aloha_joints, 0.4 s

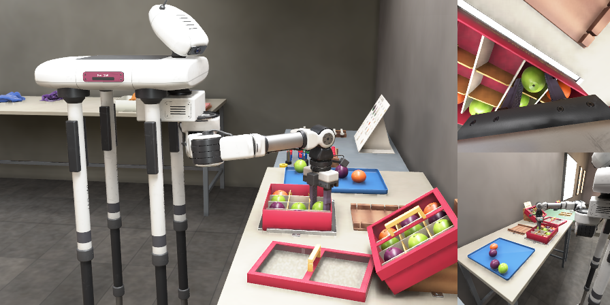R joints 82 99 -85 113 -80 91 -11, 651 -186 902, 1 0 -100, 68 -73 0, 46. Torso joints 572. Base. Camera 595 -1858 1481, -13 96 -24, 99 14 -1
[1.427, 1.733, -1.485, 1.973, -1.391, 1.580, -0.200, 0.41, 0.572, 0.000, 0.000, 0.000]

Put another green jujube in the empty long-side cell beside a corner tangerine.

[1.427, 1.732, -1.487, 1.974, -1.393, 1.579, -0.199, 0.45, 0.572, 0.000, 0.000, 0.000]
